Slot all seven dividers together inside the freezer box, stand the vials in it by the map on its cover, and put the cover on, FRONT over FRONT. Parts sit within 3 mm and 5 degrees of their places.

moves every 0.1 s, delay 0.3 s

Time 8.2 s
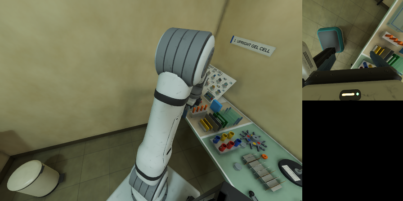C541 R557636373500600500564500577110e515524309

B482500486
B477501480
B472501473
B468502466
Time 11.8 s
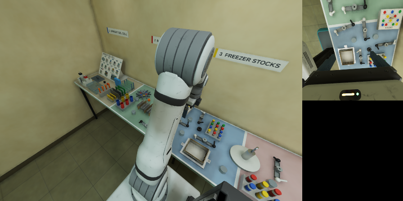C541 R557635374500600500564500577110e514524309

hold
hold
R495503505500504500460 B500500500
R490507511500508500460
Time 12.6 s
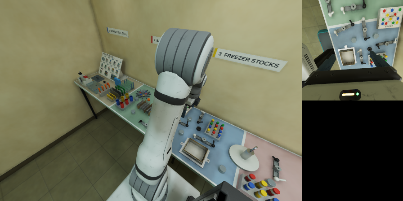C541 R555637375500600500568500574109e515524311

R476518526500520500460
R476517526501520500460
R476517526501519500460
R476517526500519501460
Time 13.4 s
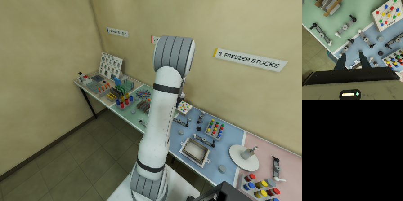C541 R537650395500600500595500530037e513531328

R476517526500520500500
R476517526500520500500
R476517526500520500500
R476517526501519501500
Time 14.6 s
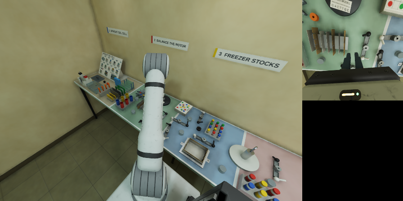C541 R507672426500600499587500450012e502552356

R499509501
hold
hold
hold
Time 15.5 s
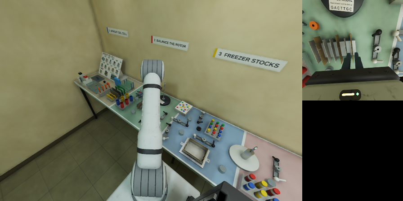C541 R502682432500600500578500438012e500560363

R499519500
R499520499
R499519500
R499516500
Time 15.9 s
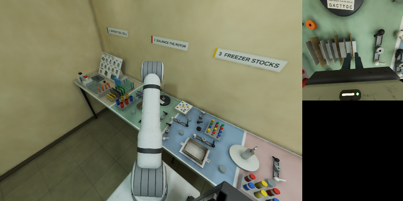C541 R502687432500600500579500438012e500562364

R500512500
hold
hold
hold
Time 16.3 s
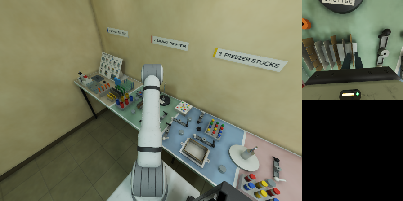C541 R501694432500600500579500438012e500567367

R500500500
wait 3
R500500500500500500488
hold
hold
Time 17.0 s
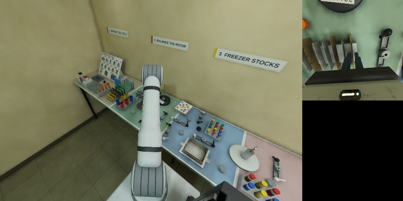C541 R501695432500600500579500438012e500568368

hold
R500494500
R500483500
R500468499
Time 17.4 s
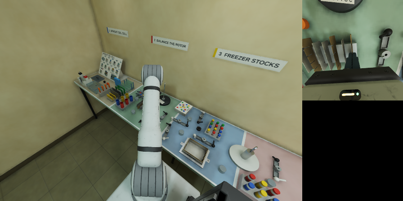C541 R501695432500600500579500438001e500568368

R501453498
R508451490500495500500
R519463476500488500500
R529481462499482500500
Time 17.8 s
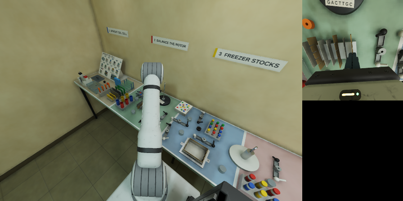C541 R501687432500600500579500438000e499564366

R533493457499480500500
R533498457499479500500
R533500457500479500500
R534500457500479500500
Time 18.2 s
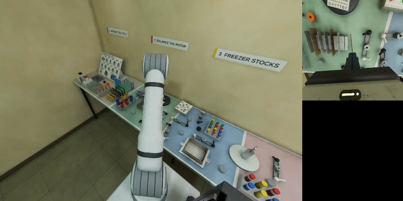C541 R509674421500600500588500453000e503551356

R534500457500479500500
R533500457499479500500
R533500457499479499500
R533500457500479499500
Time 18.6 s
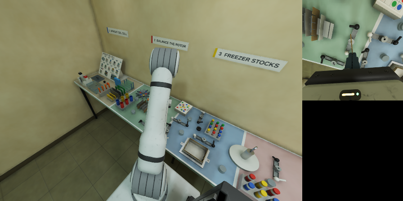C541 R523674404500600500598500480000e510543347

R533500457500479500500
R533500457500480500500
R534500457499480500500
R533500457499479499500
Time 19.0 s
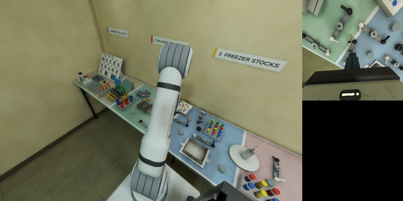C541 R538674385500600500599500513000e519537336

R533500457500479499500
R533500457500479499500
R534500457500479500500
R534500457499479500500
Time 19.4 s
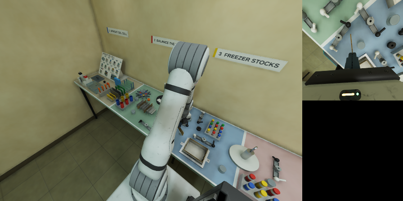C541 R549674370500600500593500537000e524535330

R533501457499479500500
R531507459499480499500
R528515464500482499500
R521520473500486499500
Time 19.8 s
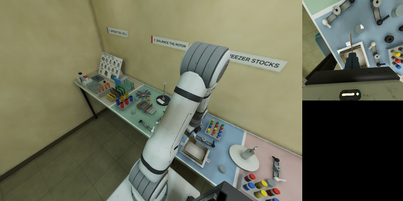C541 R563674353499600500579500561000e532533321

R512520485500492500500
R504515494
hold
R500502500
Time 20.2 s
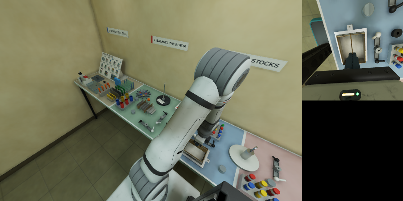C541 R573680340500600500563500578000e543537316

hold
hold
hold
R501502500
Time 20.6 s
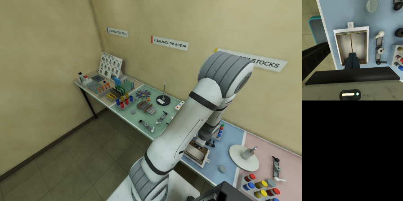C541 R574682339500600500562500578000e544538317

R501504501500499500500
R501507501
R500509500
R500509500
R500508500
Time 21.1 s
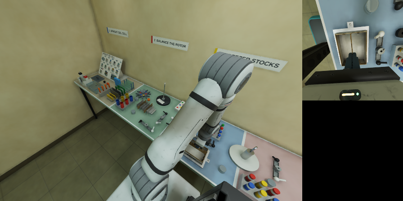C541 R574684339500600500562500579000e545538317

hold
hold
hold
R500505500
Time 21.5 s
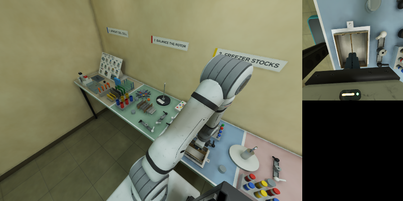C541 R574687339500600500562500579000e547541319

R500510500
R500515500
R500517500
R500515500
R501511500
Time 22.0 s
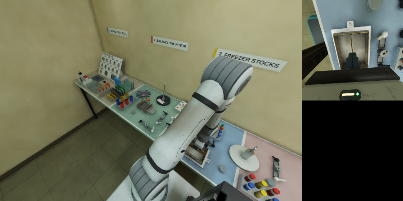C541 R574689339500600500562500579000e549542320

R501505500
R500502500
hold
hold
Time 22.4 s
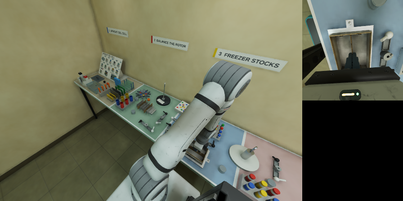C541 R574695339500600500562500579000e553546323

R500501500500500500512
hold
hold
hold
R499494500
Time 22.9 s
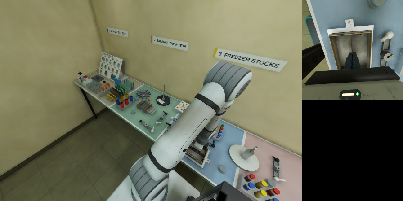C541 R574695339500600500562500579007e553547323

R499484500
R493474508500504500500
R482469522500510500500
R471475536499515500500
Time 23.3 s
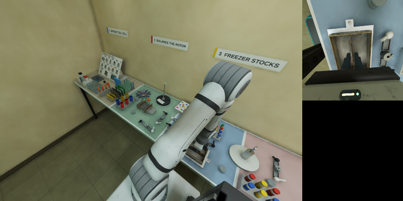C541 R574693339500600500562500579012e551545322

R465486544499519500500
R462495547500521500500
R461499547501521500500
R461500547501521500500
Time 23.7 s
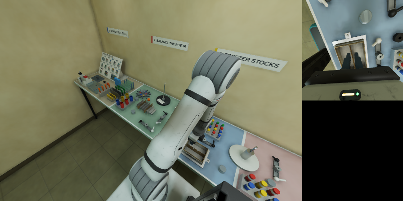C541 R566684349500600499573500569012e542539323

R461501548500521501500
R462501549500521501500
R461500548500521501500
R461500547501521500500
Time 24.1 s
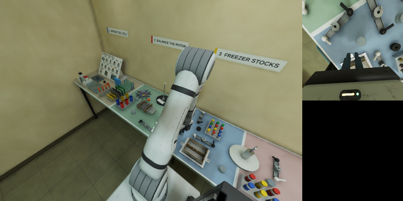C541 R549683370500600500591500542012e528540335

R461500548501522500500
R461500548501522500500
R461500548500521501500
R462500547500521501500
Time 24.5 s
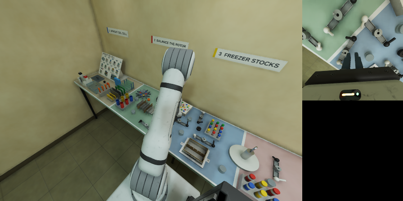C541 R535683386501600500598500517012e521542342

R462500547500521501500
R462500547501521500500
R461500548501521500500
R461500548501521500500
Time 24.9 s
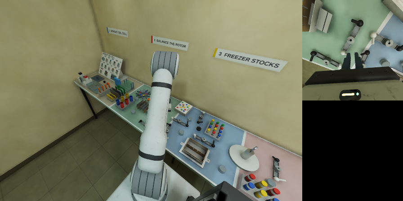C541 R520683405500600499599500488012e511548351

R462500547500521501500
R464502545500520501500
R467506541501519500500
R474510532501515500500
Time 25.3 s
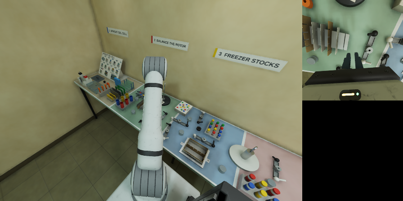C541 R504683424500600500592499460012e502555359

R484513519501509500500
R493511509
hold
hold
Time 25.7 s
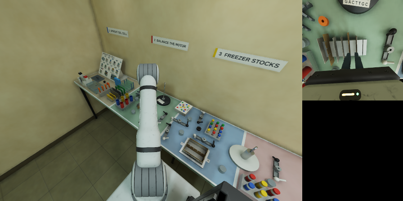C541 R492686439500600500580500439012e495566367

hold
R501500500
hold
hold
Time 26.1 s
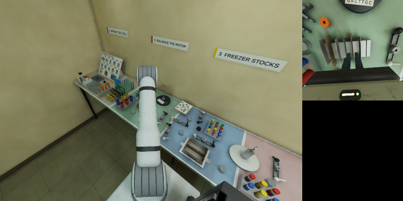C541 R491688440500600500579500438012e494569369

hold
R500507500
R500514500
R500518500
R501515501500501500500
R501509500
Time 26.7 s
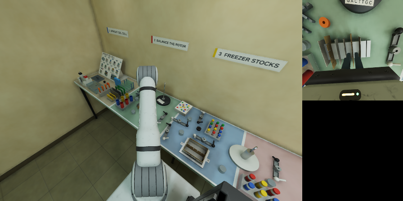C541 R491690440500600500579500438012e494569369

hold
hold
hold
hold
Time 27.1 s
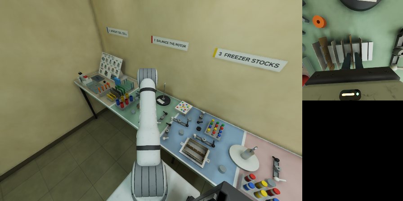C541 R491695440500600500578500438012e494573371

R500500500500500500488
hold
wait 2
R500498500
R500490500
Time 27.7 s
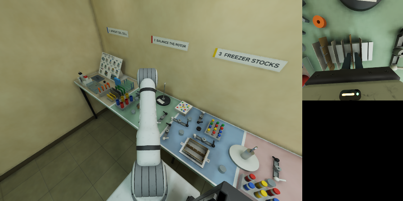C541 R491695440500600500578500438007e494573371

R500479500
R500463500
R502453497500499500500
R512455486500493500500
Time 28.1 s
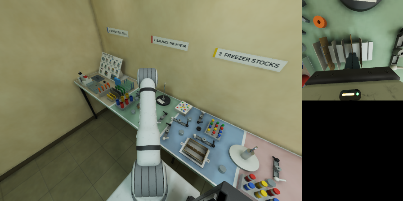C541 R491694440500600500578500438000e494573371

R524468472500487500500
R534483463499483500500
R537493459499481500500
R537499458499481500500
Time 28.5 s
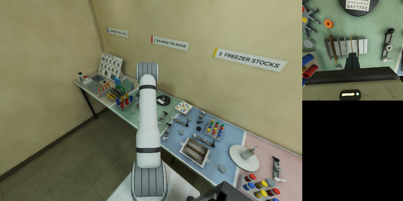C541 R493678439500600501580500440000e495562364

R537500458500481500500
R538500458500480500500
R538500458500480500500
R538500458500480500500
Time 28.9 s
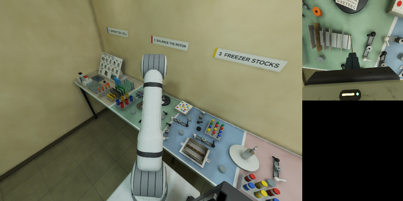C541 R506673423500600500593500462000e502551355

R538500458500480499500
R538500458499480499500
R537500458499480499500
R537500458499481500500
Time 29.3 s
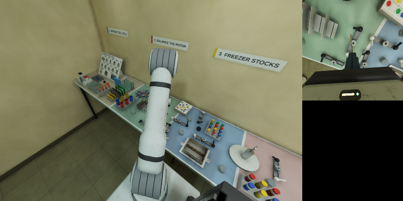C541 R522673407499600501599501489000e510544347

R538500457500481500500
R538500458500480500500
R538500458500480499500
R537500458499480499500
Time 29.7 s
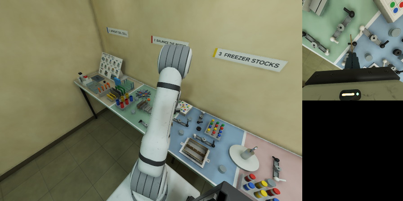C541 R537674390500600500599500516000e518539338

R537500458499480499500
R538500458500480500500
R538500458500480500500
R538502458500480500500
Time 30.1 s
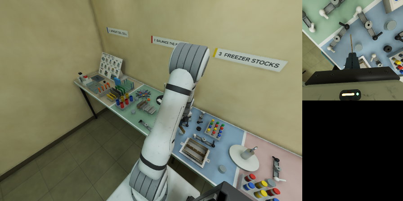C541 R552674373500600500591500542000e526536330

R536505459499481499500
R532513464499484499500
R525521472499487499500
R515523484500492500500
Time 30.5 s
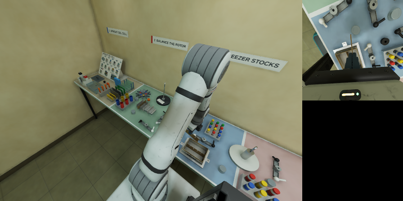C541 R567674356499600500576500565000e534535321

R507519494500496500500
R502510499
hold
hold
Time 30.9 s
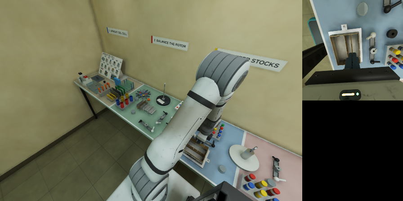C541 R577682344499600500563500578000e545540319

hold
hold
R500504500
R500507500
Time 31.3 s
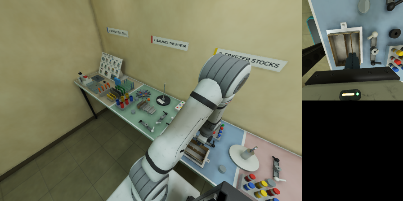C541 R578683344500600500562500578000e546540320

R500510500
R500509501
R500506500
R500502500
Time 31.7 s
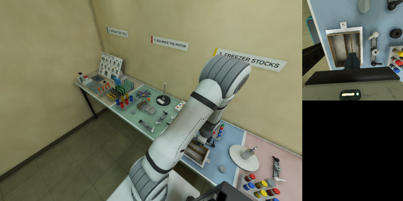C541 R578685344500600500562500578000e547541320

hold
hold
R500505500
R500510500
R500515500
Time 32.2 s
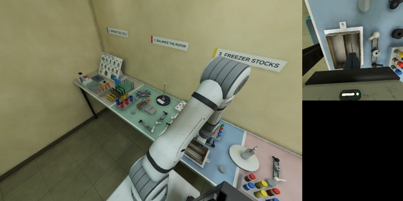C541 R578687344500600500562500578000e549543321

R500516501
R500515500
R500511500
R500506500
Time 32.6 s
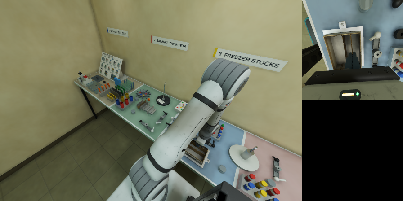C541 R578690344500600500562500578000e551545323

hold
hold
hold
hold
